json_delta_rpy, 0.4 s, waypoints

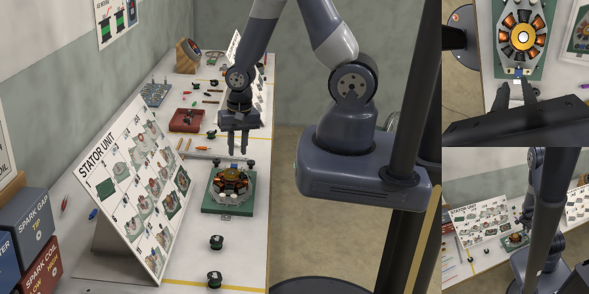R 346 -27 893, 1 0 -100, 89 45 0, 26. Base. Camera 148 1086 1483, 19 -87 -46, -97 -22 2

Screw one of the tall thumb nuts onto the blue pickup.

{"arm": {"position": {"x": -26.5, "y": -54.9, "z": -2.5}, "rotation": {"roll": -0.4, "pitch": -0.1, "yaw": 46.6}, "grip": 0.34}, "base": {"forward": -0.1, "left": 0.0, "turn_left": 0.0}}
